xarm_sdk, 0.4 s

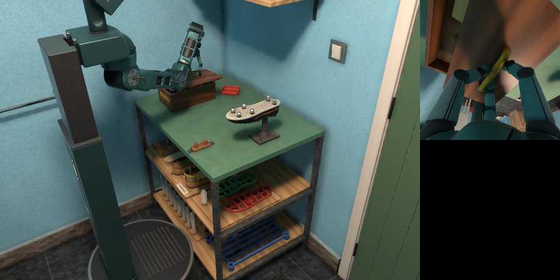R 524 318 185, -2 -3 -100, 1 -100 3, 23, tips 0 -8 152, 22 13 156, -23 13 156. Base. Camera -256 -1260 913, 40 73 -55, 86 -51 -5
arm.set_servo_cartesian([523.7, 317.8, 185.2, 178.3, 1.4, 0.7])
arm.set_gripper_position(134)
arm.move_thumb(0.0, -7.8, 151.6)
arm.move_index(22.3, 12.9, 155.8)
arm.move_middle(-22.8, 13.2, 155.8)
base.move(0.0, 0.0, 0.0)

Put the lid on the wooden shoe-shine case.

arm.set_servo_cartesian([523.6, 339.9, 180.0, 178.3, 1.4, 0.7])
arm.set_gripper_position(48)
arm.move_thumb(0.0, 4.7, 144.9)
arm.move_index(15.7, 9.1, 153.6)
arm.move_middle(-16.2, 9.4, 153.6)
